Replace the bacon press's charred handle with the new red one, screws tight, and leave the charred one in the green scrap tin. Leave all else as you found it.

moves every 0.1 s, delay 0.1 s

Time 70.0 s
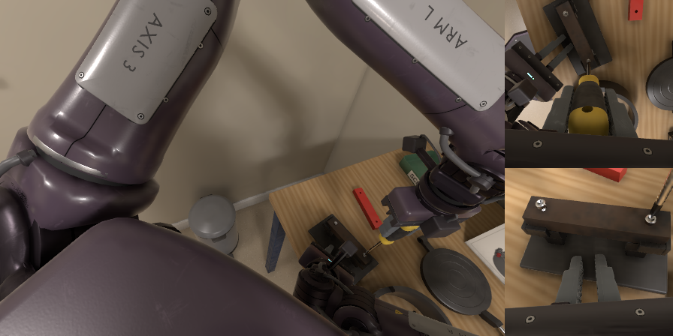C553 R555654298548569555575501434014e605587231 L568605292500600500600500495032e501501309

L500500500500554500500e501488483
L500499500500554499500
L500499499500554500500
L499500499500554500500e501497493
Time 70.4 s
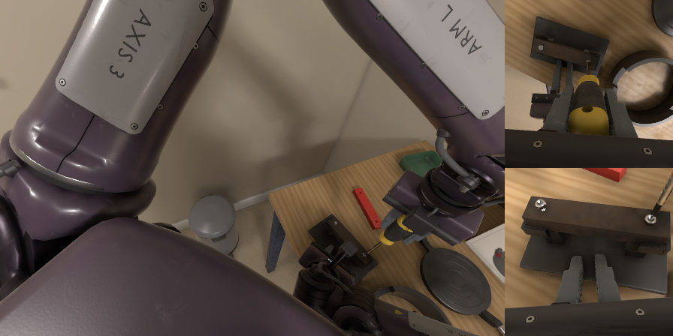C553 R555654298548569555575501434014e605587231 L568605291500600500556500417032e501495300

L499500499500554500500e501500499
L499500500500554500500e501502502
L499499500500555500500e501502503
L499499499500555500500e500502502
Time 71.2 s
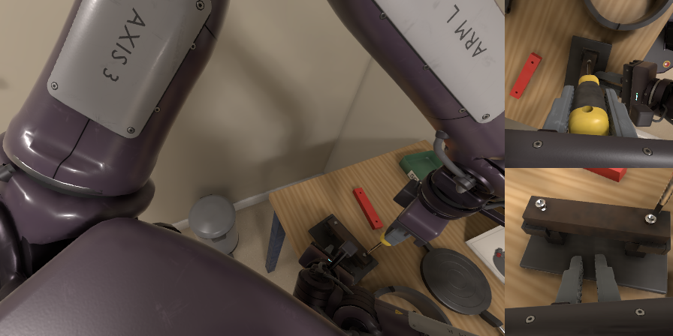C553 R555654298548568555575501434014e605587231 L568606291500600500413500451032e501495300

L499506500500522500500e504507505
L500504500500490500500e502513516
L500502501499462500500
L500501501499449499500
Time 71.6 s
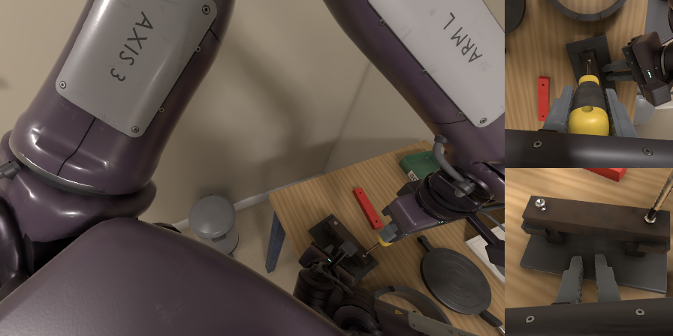C553 R555654298548568555575501434014e605587231 L568607291500600501405500468032e502497302

L499501501499447499500
L499501501499447499500
L499501500499446499500
L500501500500446500500
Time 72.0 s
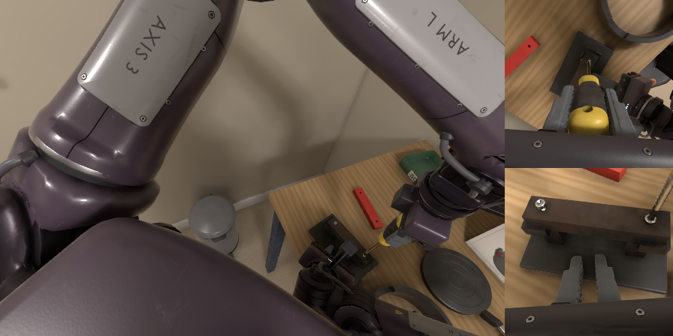C553 R555654298548568555575501434014e605587231 L568607291500600500463500407032e502504311

L500502500499447500500
L499502500499447499500e501514512
L499502500499446499500
L499501500499446499500e500511508
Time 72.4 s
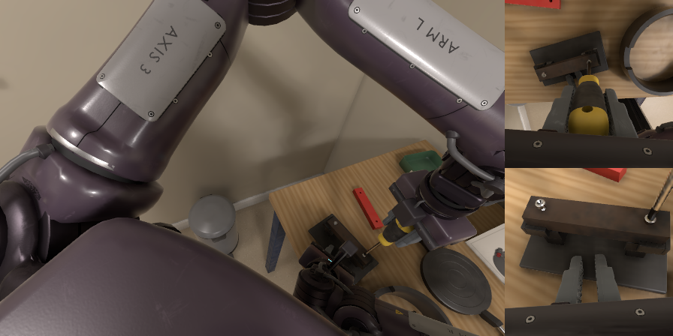C553 R555654298548568555575501434014e605587231 L568607291500600501531501405032e503509315

L499501500499447499500
L499502500499447500500
L499502500499446500500e501511507
L499502500500446499500e500503503
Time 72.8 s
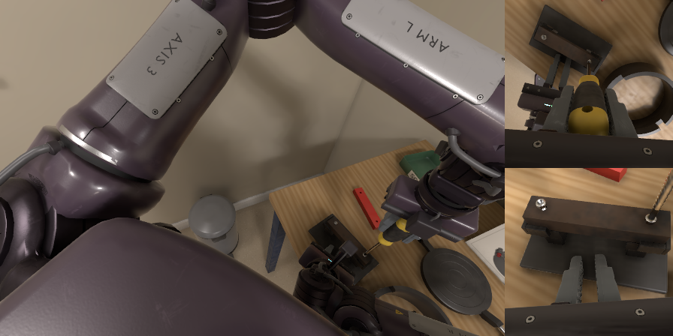C553 R555654298548568555575501434014e605587231 L568607292499600500594501465032e503514319

L499502499500447499500e500503502
L499502499500447499500e500502501
L499502500499446500500e500503502
L500502500499446500500e500501501
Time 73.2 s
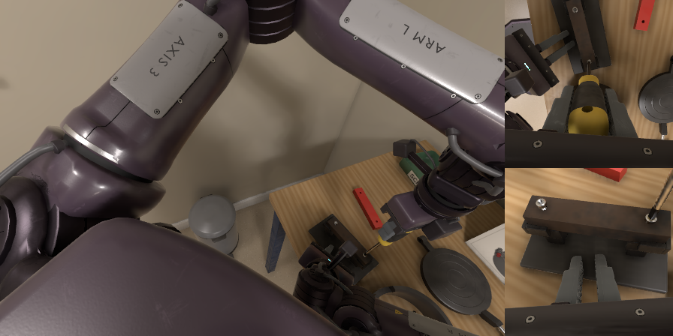C553 R555654298548568555575501434014e605587231 L568607292500600501594500534032e503514319

L499502499500447499500e500499499
L499502499500447499500e499501501
L500502499500446499500e500502501
L500502499500446500500e501503501
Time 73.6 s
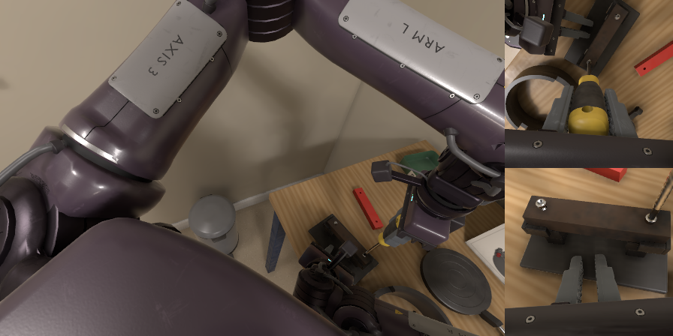C553 R555654298548568555575501434014e605587231 L568607291500600500532500595032e503514319

L500502499500450500500
L500502500500469499500
L499502500499489499500
hold
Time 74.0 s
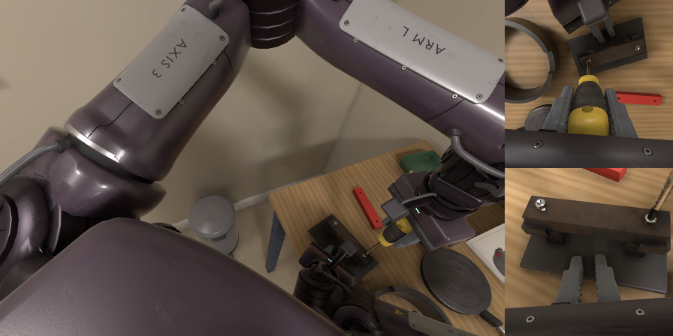C553 R555654298548568555575501434014e605587231 L568607291499600500477500597032e503517320

hold
L500498500500503500500
L499495500500510500500
L499495500500527500500e498489495
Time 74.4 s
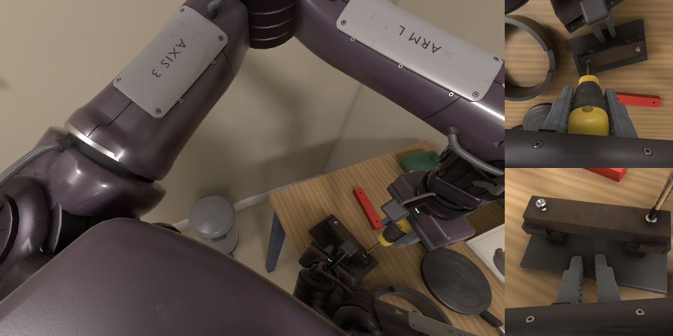C553 R555654298548568555575501434014e605587231 L568606291500600500480500598032e502516320

L499497501500545500500e498485492
L499499501500553500500
L500500501500554500500e499486491
L500500501500554500500
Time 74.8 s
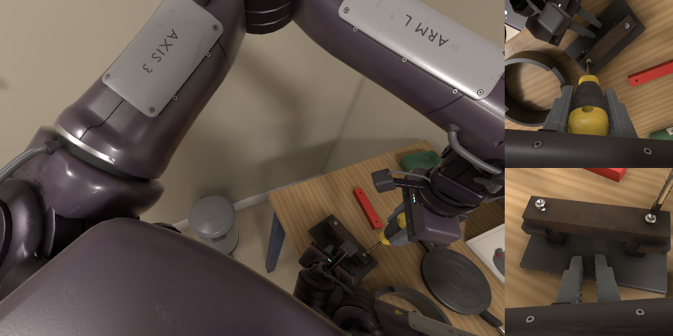C553 R555654298548568555575501434014e605587231 L568605291500600500536500593032e502511318

L500499501500554500500
L500499500500554500500e499486487
L500499500500554500500
L500499500500555500500
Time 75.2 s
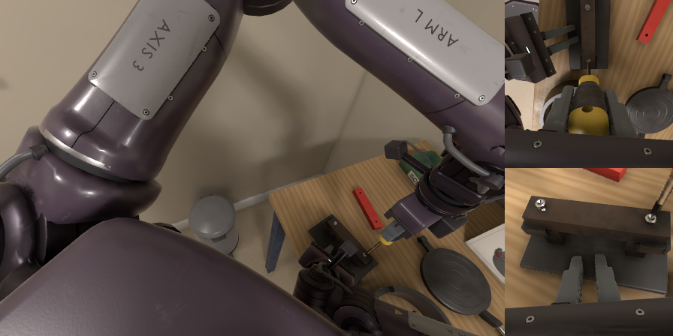C553 R555654298548568555575501434014e605587231 L568605292500600500596500527032e501503311

L501500500500555500500e500487485
L501500500500554499500
L500499500500554500500
L500499500500554500500e501488483
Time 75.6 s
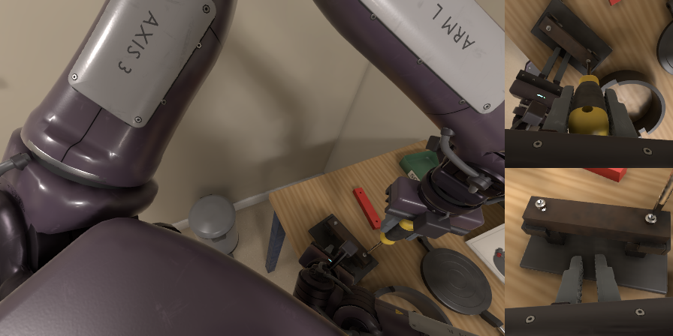C553 R555654298548568555575501434014e605587231 L568605291500600500585500447032e501498305

L500500499500554500500
L500500499500554500500e501495491
L499499499500554500500e501500499
L499499500500555500500e500501502
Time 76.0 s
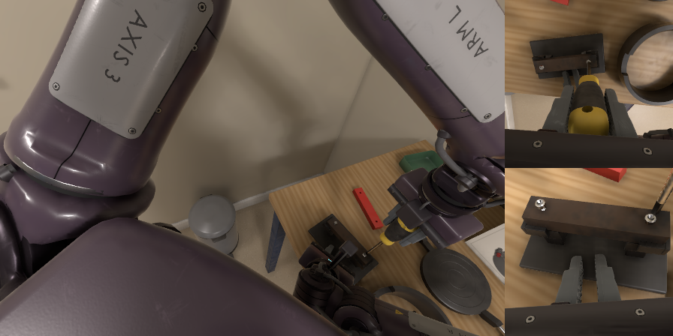C553 R555654298548568555575501434014e605587231 L569605291500600500518500402032e502495300

L499500500500555500500e500500500
L498500499499554500500e501500498
L498499499500554500500e500500500
L498499499500554500500e501501501
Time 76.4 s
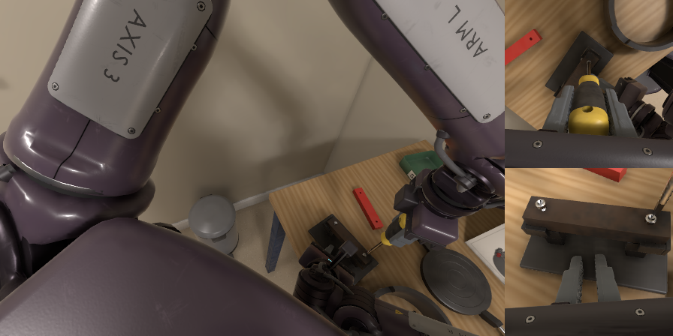C553 R555654298548569555575501434014e605587231 L569605291500600500448500415032e501494300

L499500499500552500500e501500499
L499503500500540500500e503504502
L499506500500521500500
L499504501500490500500
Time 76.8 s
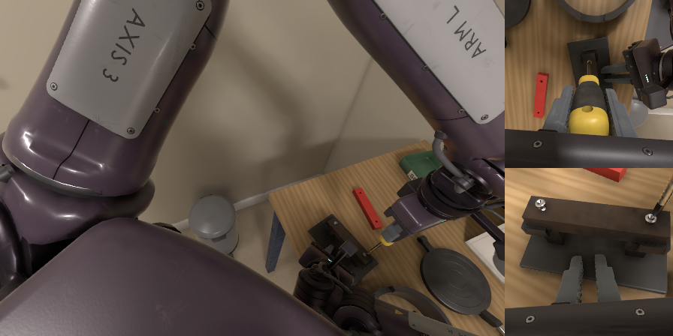C553 R555654298548568555575501434014e605587231 L568606291500600500404500472032e502495300

L500502500500462500500
L500501501499450500500
L500501501499447499500
L499501501499447499500
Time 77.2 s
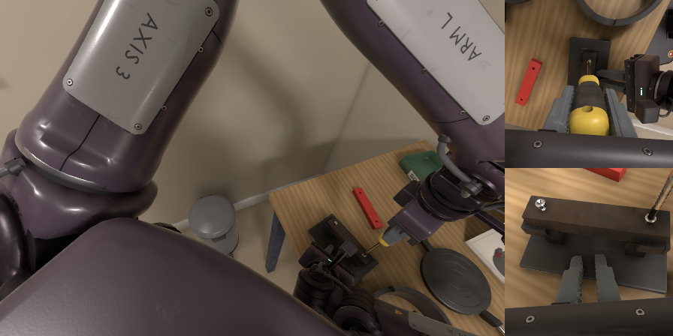C553 R555654298548568555575501434014e605587231 L568607291499600501423500436032e502498304

L499501500500447499500
L500501500500447499500
L500501500499447500500
L500501501499447499500
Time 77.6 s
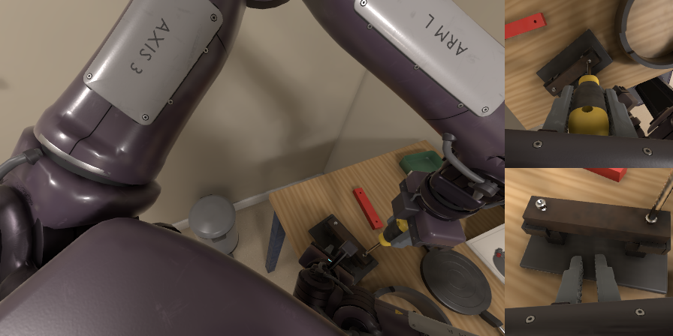C553 R555654298548568555575501434014e605587231 L569607291500600501502501400032e503506312

L499501500499447499500
L499501500499447499500e500512510
L499501500499447499500e500509507
L499501500499447499500
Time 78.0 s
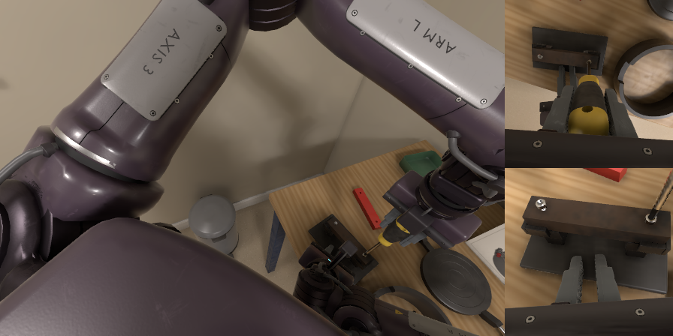C553 R555654298548568555575501434014e605587231 L568607291500600501573501432032e503511316

L499501500500447499500
L500501500499447500500e501509505
L500501500499447499500e500503502
L499501499500447499500e499500501
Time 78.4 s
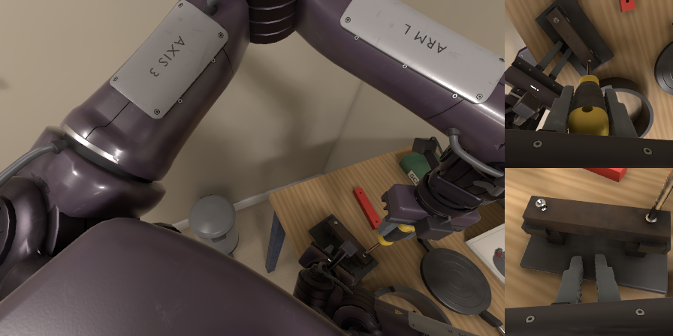C553 R555654298548568555575501434014e605587231 L568607292499600500600501495032e503514319

L499501499500447499500e499502502
L500501499500447499500e500502501
L500501499500447499500e500502501
L500501500500447499500e500501501
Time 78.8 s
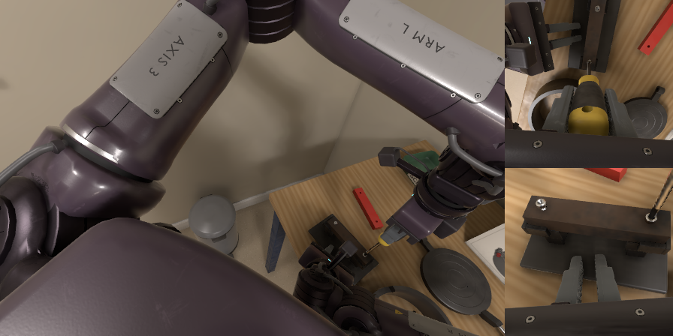C553 R555654298548568555575501434014e605587231 L568607291499600501566500575032e503515319

L500501500499447499500e499502502
L500501500500447499500e499499500
L500501499500451499500e500501500
L500501499500469499500
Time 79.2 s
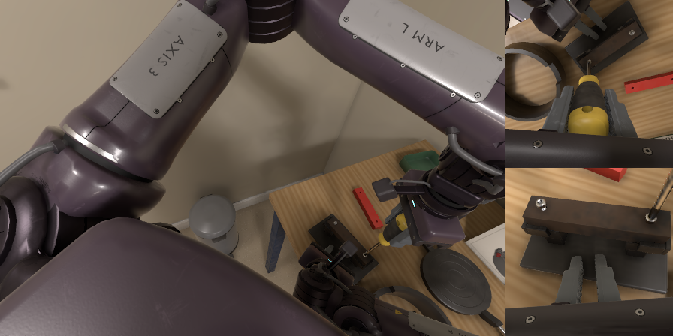C553 R555654298548568555575501434014e605587231 L568606291499600500493500600032e503514319

hold
hold
hold
L499498500500504500500
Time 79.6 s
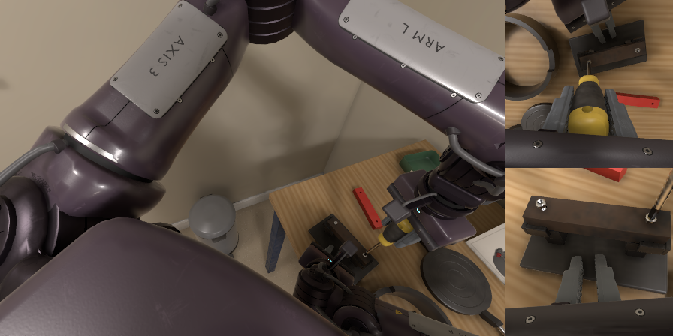C553 R555654298548568555575501434014e605587231 L568606291500600500475500597032e503515319

L499495500500511500500
L499495501500528500500
L499497501500545500500e498487493
L499499501500553500500
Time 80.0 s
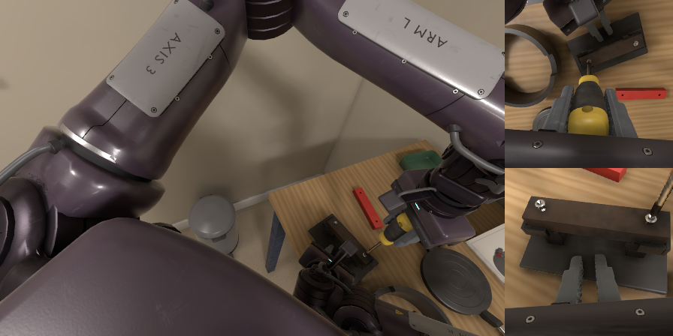C553 R555654298548568555575501434014e605587231 L568605291500600500506500600032e502511317

L500500501500554500500e499485490
L500500501500554500500
L500499501500554500500
L500499500500555500500e499486487
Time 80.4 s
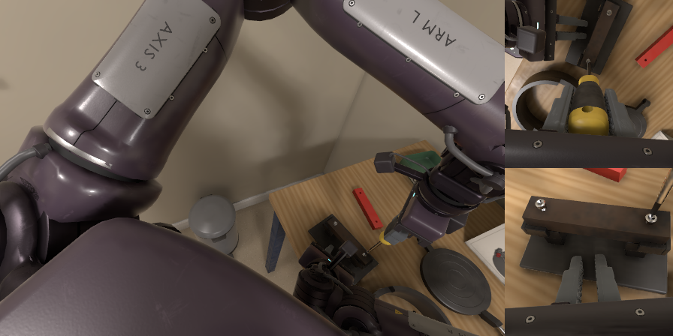C553 R555655298548569555575501434014e605587231 L568605292500600500570500571032e502507314

L501499500500555500500
L501500500500554500500
L501500500500554500500e500487485
L500499500500554500500
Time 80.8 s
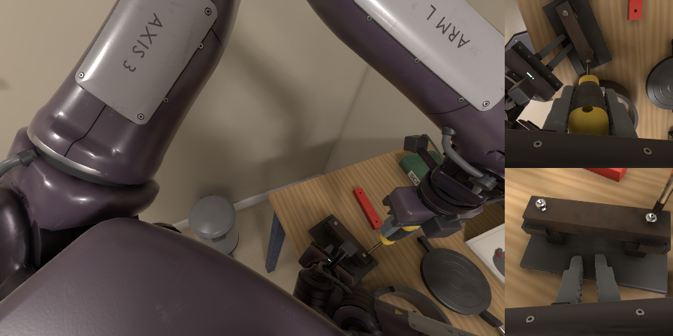C553 R555654298548568555575501434014e605587231 L568605292500600500600500496032e502501309

L500499500500554500500
L500500500500554500500e500489483
L500500499500554500500e500493488
L499499499500554500500e500499497
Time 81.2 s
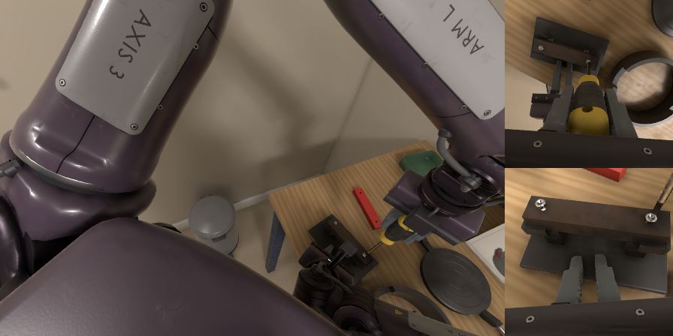C553 R555654298548569555575501434014e605587231 L569605292500600500564500423032e502495301

L499499499499555500500e500500500
L499499499499554500500e501499499
L499500499500554500500e501500500
L499500499500554500500e501501500
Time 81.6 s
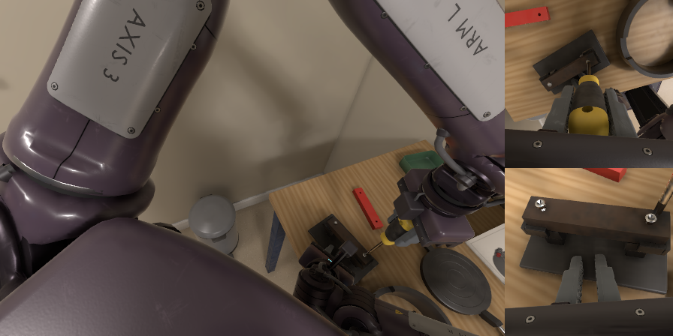C553 R555654298548569555575501434014e605587231 L569605291500600500487500401032e501494300

L499499499500554500500e500500499
L498499500500555500500e500500499
L498500500500552500500e500501501
L498503500500539500500
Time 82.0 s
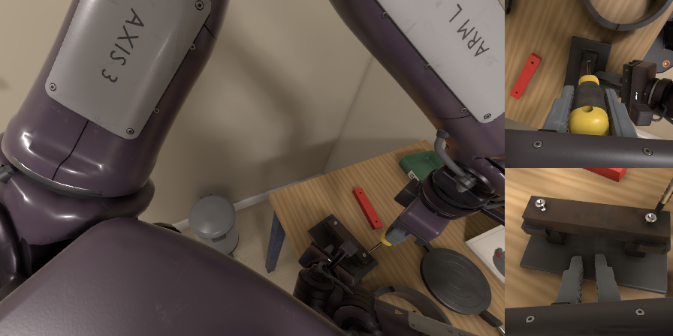C553 R555654298548568555575501434014e605587231 L568605291500600500413500451032e501494300

L499506500500521500500e504506505
L500505500500490500500e503513516
L500502500500462500500e502515520
L500501501499450499500
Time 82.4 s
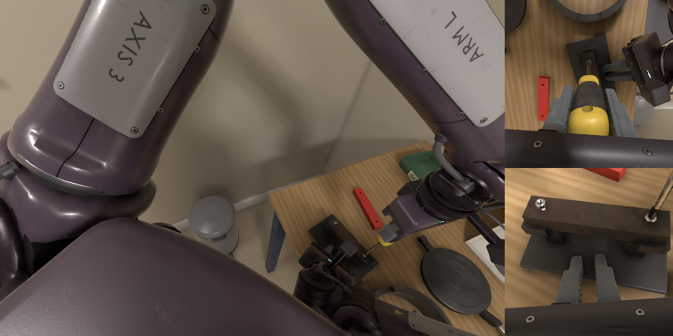C553 R555654298548568555575501434014e605587231 L568607291499600501408500460032e503498304

L500501501499447499500
L500501501499446499500
L499501501499447499500
L499501500499447499500
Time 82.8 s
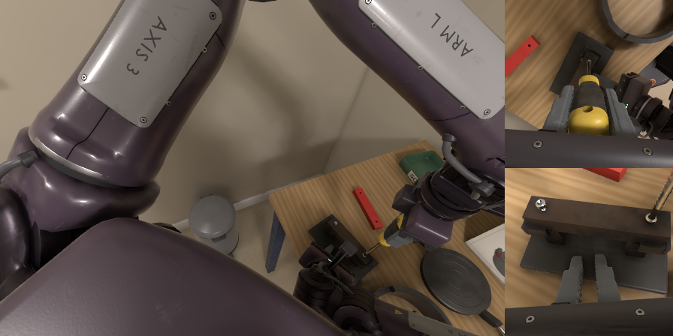C553 R555654298548568555575501434014e605587231 L569607291500600501455500411032e503503309

L500501500500447500500e501514511
L500501500499447500500
L499501500499446499500
L499501500499446499500e500510509
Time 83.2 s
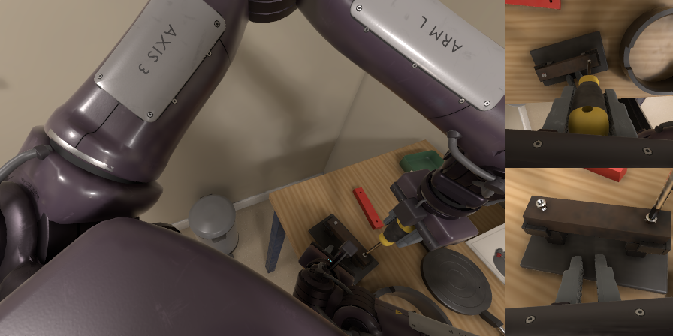C553 R555654298548568555575501434014e605587231 L568606291499600501541501409032e503510316

L499501500499447499500
L499501500500447499500
L499501500499447500500e501515509
L500501500499447500500e500505503
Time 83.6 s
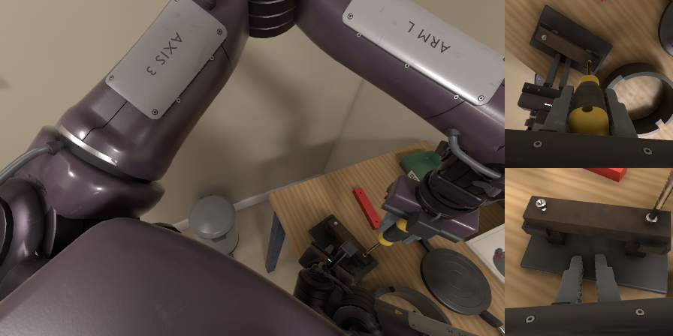C553 R555654298548568555575501434014e605587231 L568607292500600501590501456032e503513318

L499501499500447499500e499501501
L499501499500447499500e499500501
L499501499500447499500e499502502
L500501500499447499500e499501501
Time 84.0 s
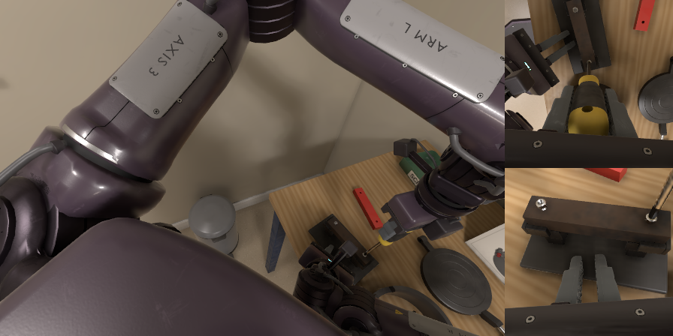C553 R555654298548568555575501434014e605587231 L568606292499600501594500534032e503514319

L500501500499447499500e499502502
L500501499500447499500e500501501
L500501499500447499500e501503502
L500501499500448499500e500502501
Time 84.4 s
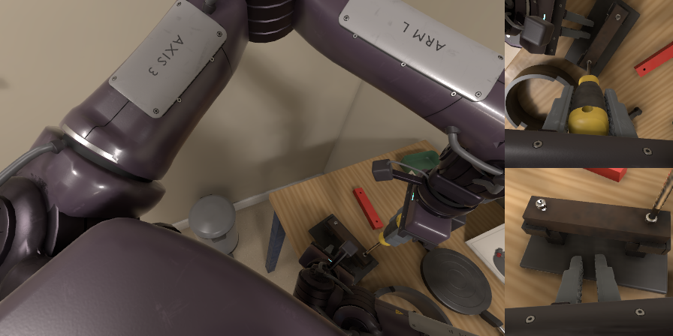C553 R555654298548568555575501434014e605587231 L568606291499600500531500595032e503514319

L500501499500451499500
L500501500500469499500
Le499501502
hold
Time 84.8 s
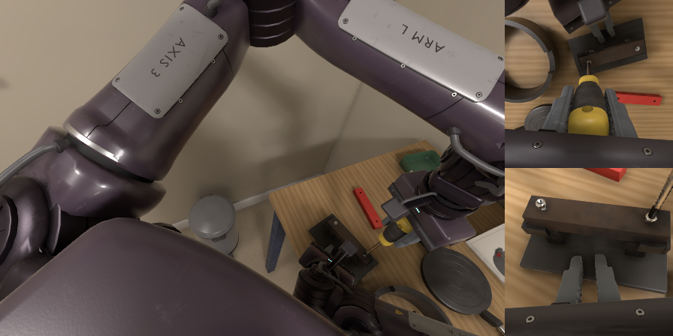C553 R555654298548568555575501434014e605587231 L568606291499600500476500597032e503516320

hold
L499498499500504500500
L499495500500511500500
L499495500500528500500
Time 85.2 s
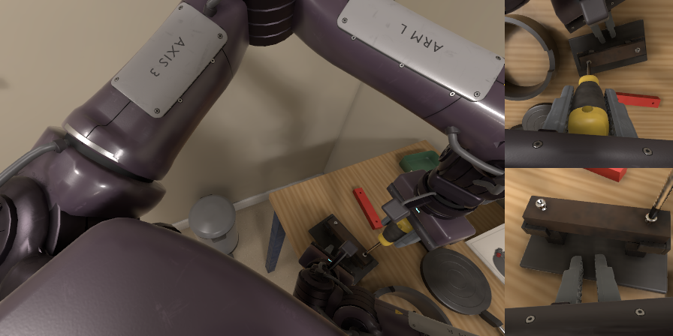C553 R555654298548568555575501434014e605587231 L568606291500600500478500597032e503515320

L499497501500545500500e498487493
L499499501500553500500
L500499501500554500500
L500500501500554500500e499486489
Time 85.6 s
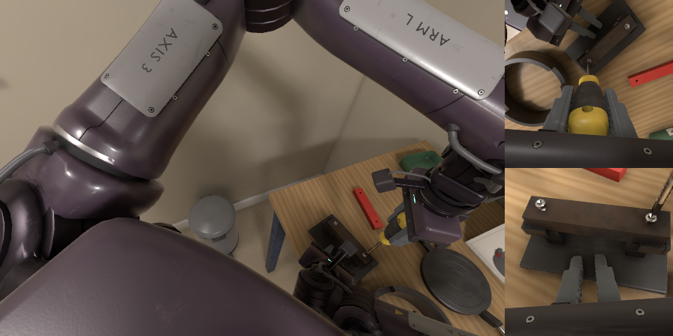C553 R555654298548568555575501434014e605587231 L568605291500600500536500593032e502510317

L500500501500554500500
L500499501500555499500
L501499501500555499500e499486487
L500499501500554500500
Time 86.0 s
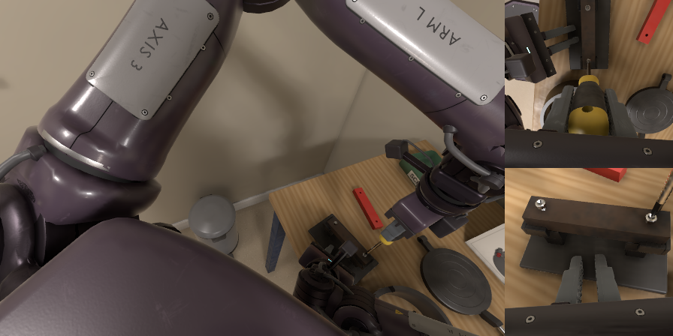C553 R555654298548568555575501434014e605587231 L568605292500600500597500526032e501503311

L500499500500554500500
L501500499500554500500e501487484
L501500499500554500500
L500499499500554500500
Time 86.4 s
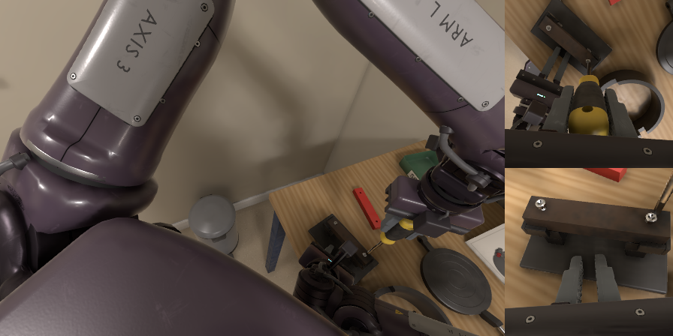C553 R555654298548569555575501434014e605587231 L568605292500600500590500456032e501498306

L500499499500555500500
L500499500500555499500e500495490
L499500499500554500500e500499498
L499500499500554500500e501501501
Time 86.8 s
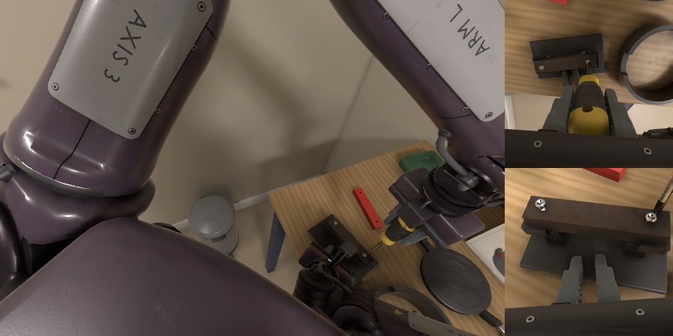C553 R555654298548568555575501434014e605587231 L569605291500600500517500402032e501494300

L499500499500554500500e501500499
L498499499500554500500e500499498
L498499499500554500500e500500500
L498499500500555500500e501501501
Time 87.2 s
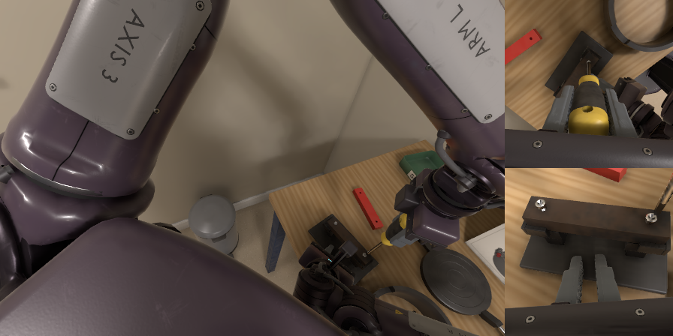C553 R555654298548569555575501434014e605587231 L569605291500600500439500420032e501494299

L498500500500552500500e501501499
L499503500500539500500e502504502
L499506500500522500500
L500504500500490500500
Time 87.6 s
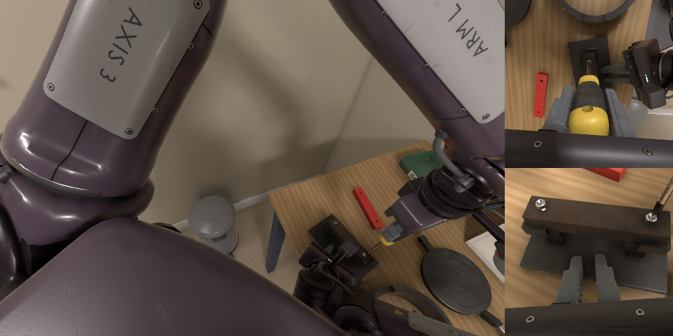C553 R555654298548568555575501434014e605587231 L568606291500600500403500475032e502495300

L500502500500462500500
L500501501499450499500
L500501501499447499500
L500501501499446499500
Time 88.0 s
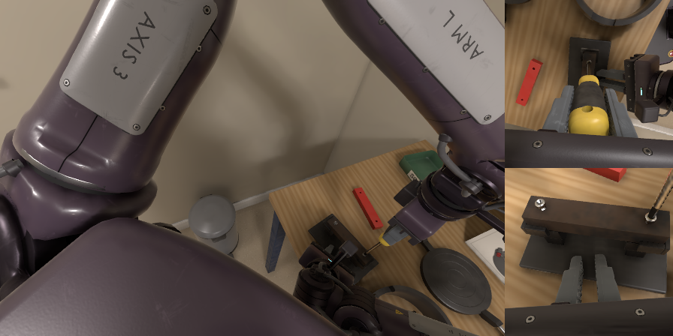C553 R555654298548568555575501434014e605587231 L568606291500600501430500429032e502499306

L500501501499447499500
L499501500499447499500
L499501500500446500500
L500501500499447500500
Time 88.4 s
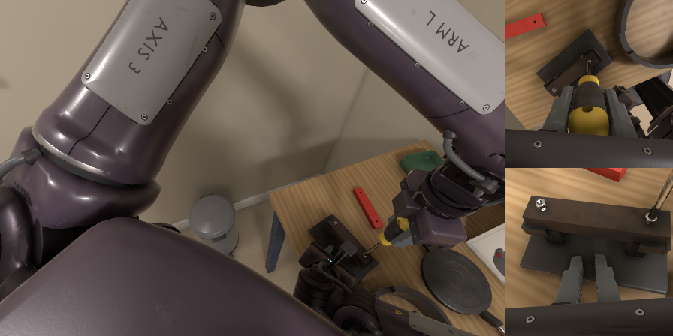C553 R555654298548568555575501434014e605587231 L569606291500600501492501400032e502504311

L499501501499447499500
L499501500499447499500e500513511
L499501500499446499500e500509507
L499501500499446499500
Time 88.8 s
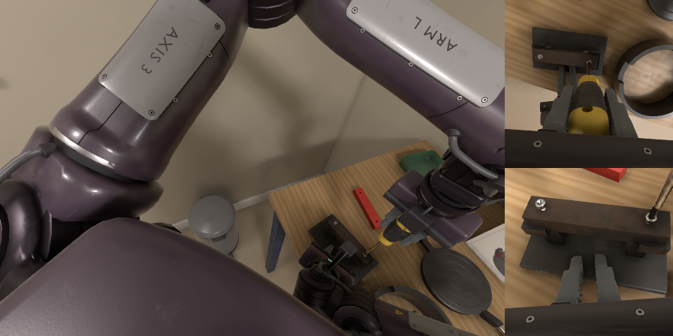C553 R555654298548568555575501434014e605587231 L568606292500600501566501425032e503510316

L499501500499447499500
L499501500499447500500e501511507
L499501499499446500500e500503502
L499501499500446499500e500503502
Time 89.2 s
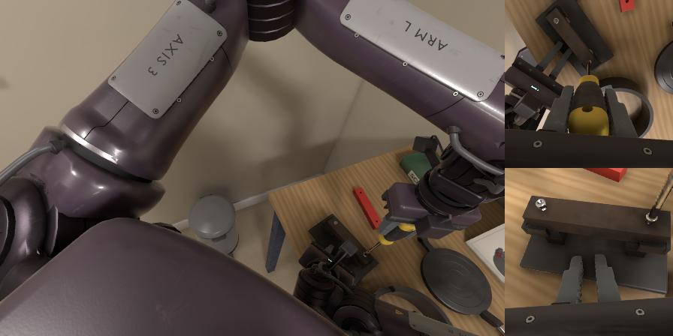C553 R555654298548568555575501434014e605587231 L568606292499600500600501495032e503514319

L499501499500447499500e500502502
L500501499499447499500e500503502
L500501499500447499500e500501501
L500501499500447499500e499499500
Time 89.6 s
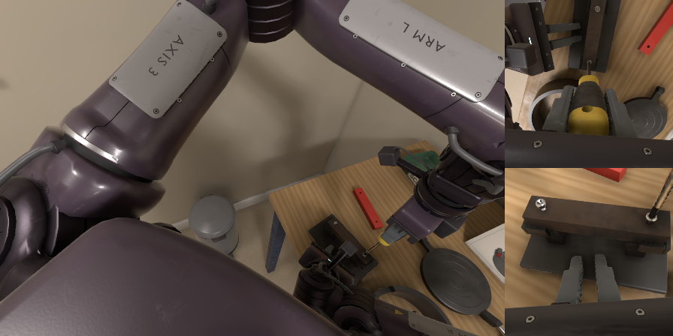C553 R555654298548568555575501434014e605587231 L568606292499600500566500575032e503514319

L500501499500447499500e499501501
L500501499500448499500e499501501
L500501499500451499500e500501501
L500501500500469499500
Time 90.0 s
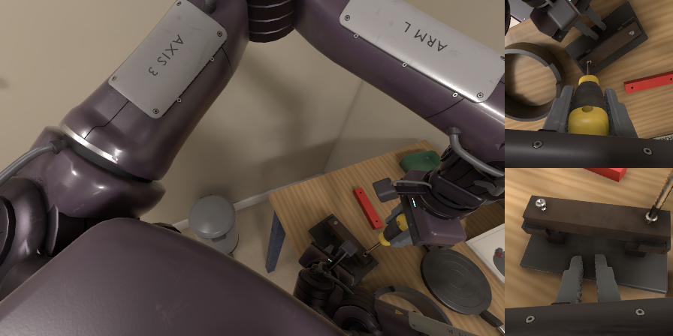C553 R555654298548568555575501434014e605587231 L568606291499600500493500600032e503514319

hold
hold
hold
L499498500500503499500
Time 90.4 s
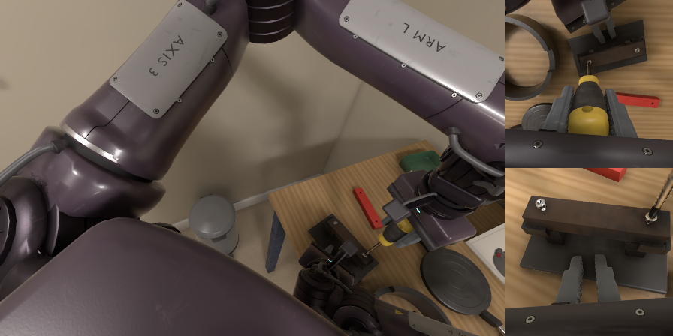C553 R555654298548568555575501434014e605587231 L568606291499600500476500597032e503514319

L499495500500510500500
L499495501500528500500
L499498501500546500500e497486492
L499499501500553500500
